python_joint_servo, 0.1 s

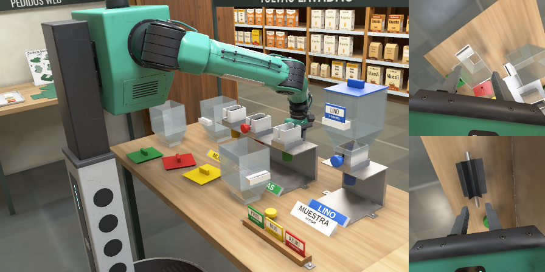R joints 70 14 -102 53 84 -66 -44, 700 -118 58, -1 -1 -100, -100 7 1, 32. L joints 71 89 -70 121 90 -91 -101, 428 473 361, 1 0 -100, 73 -68 1, 60. Torso joints 744. Base. Camera -396 -1209 710, 48 80 -36, 84 -53 -8
right.servo_j([1.223, 0.246, -1.782, 0.924, 1.468, -1.146, -0.766])
right.gripper.move(0.032)
left.servo_j([1.241, 1.550, -1.215, 2.107, 1.576, -1.589, -1.769])
left.gripper.move(0.060)
torso.move(0.744)
base.move(0.000, 0.000, 0.000)

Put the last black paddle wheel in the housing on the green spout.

right.servo_j([1.185, 0.219, -1.777, 0.862, 1.458, -1.120, -0.794])
